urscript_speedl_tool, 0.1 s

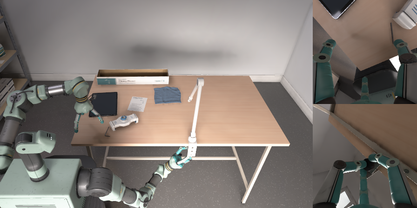R 214 1082 908, 67 -74 2, -74 -67 -3, 15, tips 0 -4 138, 21 7 145, -20 7 145. L -371 896 967, 0 100 0, 100 0 1, 142, tips 0 82 147, 71 -41 147, -71 -41 147. Camera 1712, 1 62 78, 100 -1 0

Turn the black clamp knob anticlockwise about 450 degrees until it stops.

speedl(in_tool([0.004, -0.003, 0.002, -0.15, 0.77, 0.94]), a=5) # right
rq_move(253) # right
set_thumb([0.000, -0.036, 0.019]) # right
set_index([0.043, 0.026, 0.032]) # right
set_middle([-0.045, 0.026, 0.033]) # right
speedl(in_tool([-0.001, 0.006, 0.000, 0.00, 0.00, 0.00]), a=5) # left
rq_move(0) # left
set_thumb([0.000, 0.000, 0.000]) # left
set_index([0.000, 0.000, 0.000]) # left
set_middle([0.000, 0.000, 0.000]) # left
